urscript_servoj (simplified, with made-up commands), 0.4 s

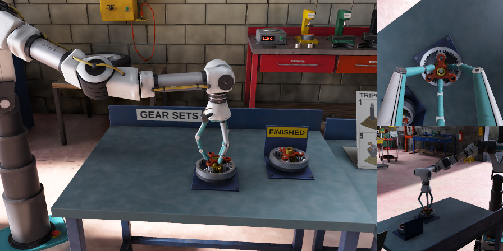R joints 53 51 -30 42 -127 91 73, 590 -590 84, 0 0 -100, 7 100 0, 38, tips 0 -23 199, 23 14 199, -23 14 199. Torso joints 455. Base. Camera -16 -1494 660, 45 81 -39, 87 -49 -1
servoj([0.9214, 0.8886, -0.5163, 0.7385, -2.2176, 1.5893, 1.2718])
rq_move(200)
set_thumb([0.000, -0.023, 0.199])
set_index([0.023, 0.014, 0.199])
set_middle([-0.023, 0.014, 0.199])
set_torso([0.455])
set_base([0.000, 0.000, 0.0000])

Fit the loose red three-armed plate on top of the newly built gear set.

servoj([0.9147, 0.8786, -0.5184, 0.7167, -2.2193, 1.5665, 1.2631])
rq_move(221)
set_thumb([0.000, -0.013, 0.196])
set_index([0.004, 0.007, 0.193])
set_middle([-0.004, 0.005, 0.193])
